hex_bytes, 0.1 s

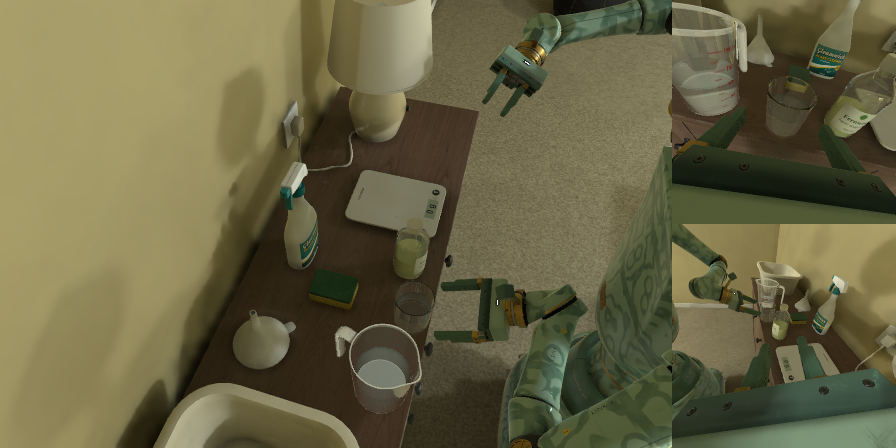R 330 738 916, -57 32 -75, -81 -38 45, 36. L 192 921 519, -89 40 21, 24 1 97, 101. Camera 998, -2 78 63, 100 2 0

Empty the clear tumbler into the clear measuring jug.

800800800800800800ABB80D81B86280080080014F
